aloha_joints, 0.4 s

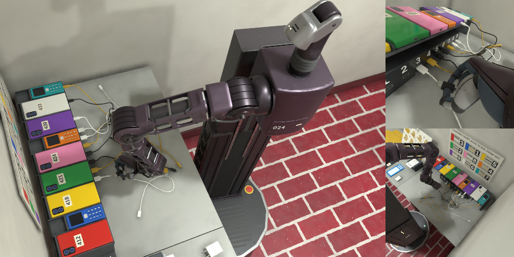R joints -16 76 -72 102 27 -66 -127, 0 -489 46, 15 -40 -91, -94 -34 0, 6, tips 15 25 91, 15 49 92, 5 38 53, -9 35 47, -18 35 43. Torso joints 841. Base. Camera 668 -552 1450, -49 22 -84, 23 97 12
[-0.285, 1.329, -1.260, 1.782, 0.478, -1.152, -2.209, 0.07, 0.015, 0.025, 0.091, 0.015, 0.049, 0.092, 0.005, 0.038, 0.053, -0.009, 0.035, 0.047, -0.018, 0.035, 0.043, 0.841, 0.000, 0.000, 0.000]

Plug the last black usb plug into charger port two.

[-0.285, 1.329, -1.260, 1.772, 0.480, -1.142, -2.214, 0.00, 0.016, 0.036, 0.086, 0.017, 0.038, 0.086, 0.005, 0.038, 0.053, -0.008, 0.035, 0.048, -0.018, 0.034, 0.043, 0.841, 0.000, 0.001, -0.001]
